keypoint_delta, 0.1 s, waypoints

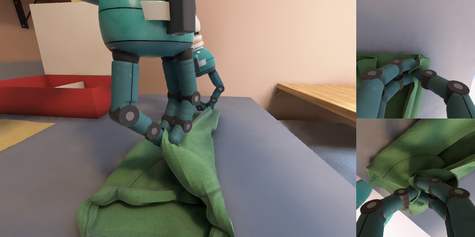R -19 87 163, 5 100 -2, 69 -2 72, 0, tips 0 -4 141, 12 6 144, -12 7 144. L 86 128 413, 35 94 2, 93 -34 -16, 0, tips 0 4 142, 12 -8 145, -12 -7 145. Base. Head 8 22. Camera 965, 0 37 93, 100 0 0

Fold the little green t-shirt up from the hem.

R487512501507500497505500499t500511494i500488494m500488494 L492505502506497497506498497t500485492i500514493m500513494 B500500500 E502499
